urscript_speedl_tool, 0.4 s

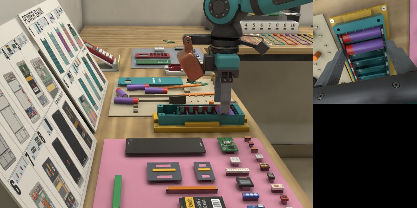R 155 331 1022, 0 100 0, 4 0 -100, 71. Camera 1208, 0 31 95, 100 -1 0

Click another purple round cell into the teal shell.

speedl(in_tool([-0.001, 0.000, 0.002, -0.01, 0.00, 0.00]), a=5)
rq_move(172)
